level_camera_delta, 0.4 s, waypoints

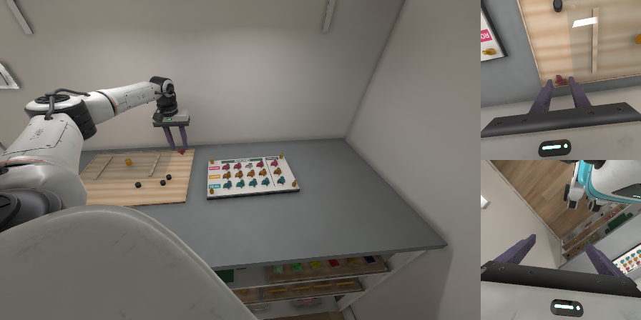R 321 104 -81, 0 100 0, -73 0 68, 128. L -262 446 641, -1 100 10, -100 0 -8, 42. Base. Head 43 39. Camera 487, 0 63 78, 100 0 0

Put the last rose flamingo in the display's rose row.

L501516500500501500500 B500500500
